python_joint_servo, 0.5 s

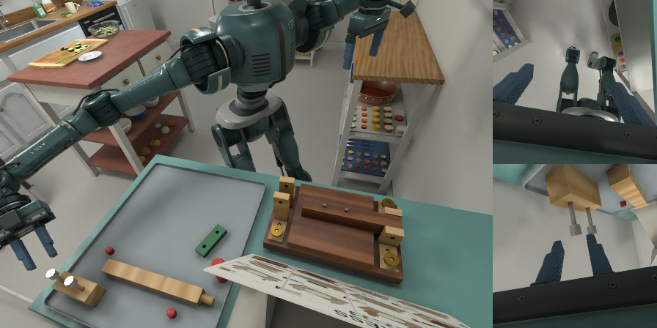R joints 121 116 -112 46 -43 71 -85, 236 -784 122, 87 6 -49, -8 100 -1, 33. L joints 124 49 -91 124 -57 98 -102, 312 163 287, 0 0 -100, 0 -100 0, 110. Torso joints 415. Base. Camera 729 -515 613, -61 36 -70, 58 81 -10
right.servo_j([2.109, 2.018, -1.963, 0.809, -0.750, 1.231, -1.481])
right.gripper.move(0.033)
left.servo_j([2.166, 0.848, -1.581, 2.163, -0.997, 1.705, -1.788])
left.gripper.move(0.110)
torso.move(0.415)
base.move(0.000, 0.000, 0.000)

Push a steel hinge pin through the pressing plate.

right.servo_j([2.209, 1.977, -2.121, 0.800, -0.710, 1.164, -1.502])
